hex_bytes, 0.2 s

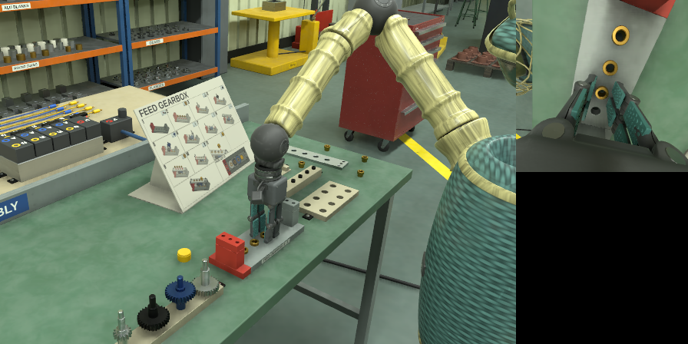R 47 667 1057, 0 100 0, -81 0 59, 29. Base. Camera 1527, 2 44 90, 100 -4 0

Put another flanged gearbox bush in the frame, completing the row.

7FD802784800800800BD5800800800
